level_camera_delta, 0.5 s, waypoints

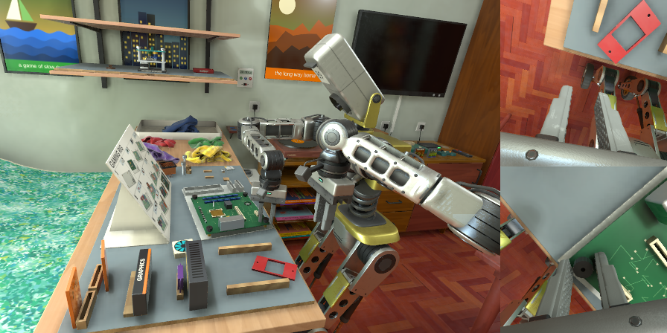R 92 508 832, 0 100 0, -99 0 12, 25. L 198 352 583, 0 100 0, -29 0 96, 26. Base. Camera 558, 3 36 93, 100 -8 0

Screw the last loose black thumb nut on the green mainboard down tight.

R500500500500495500475 L500500500500500500499 B500500500
